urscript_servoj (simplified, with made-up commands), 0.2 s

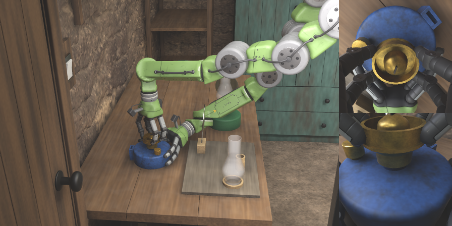R joints -5 15 8 35 120 -50 -21, 634 16 30, 67 71 -21, 73 -69 0, 126, tips 19 -76 145, 18 74 146, -18 73 147, -18 -74 146. L joints -17 45 21 18 149 100 -58, 640 23 96, -1 0 -100, 71 -70 0, 44, tips 19 30 146, 18 -30 146, -18 -29 146, -18 30 146. Torso joints 811. Base. Camera 381 1345 825, 13 -89 -43, -99 -13 -3
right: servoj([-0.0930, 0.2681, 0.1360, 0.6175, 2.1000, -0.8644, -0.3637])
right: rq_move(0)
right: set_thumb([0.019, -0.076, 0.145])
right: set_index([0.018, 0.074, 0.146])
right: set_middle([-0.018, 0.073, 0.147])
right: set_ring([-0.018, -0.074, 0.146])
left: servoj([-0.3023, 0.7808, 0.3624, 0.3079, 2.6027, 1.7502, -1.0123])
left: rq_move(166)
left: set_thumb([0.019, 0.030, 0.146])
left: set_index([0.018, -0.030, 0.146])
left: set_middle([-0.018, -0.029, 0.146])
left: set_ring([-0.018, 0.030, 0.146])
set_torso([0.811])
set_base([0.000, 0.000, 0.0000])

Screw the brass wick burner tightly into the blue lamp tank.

right: servoj([-0.0918, 0.2679, 0.1342, 0.6175, 2.1030, -0.8689, -0.3668])
right: rq_move(14)
right: set_thumb([0.018, -0.057, 0.150])
right: set_index([0.019, 0.032, 0.153])
right: set_middle([-0.018, 0.037, 0.153])
right: set_ring([-0.018, -0.027, 0.152])
left: servoj([-0.2998, 0.7689, 0.3792, 0.2992, 2.6113, 1.7421, -1.5355])
left: rq_move(196)
left: set_thumb([0.019, 0.017, 0.142])
left: set_index([0.018, -0.010, 0.141])
left: set_middle([-0.018, -0.010, 0.140])
left: set_ring([-0.018, 0.009, 0.140])
set_base([0.000, 0.000, -0.0001])
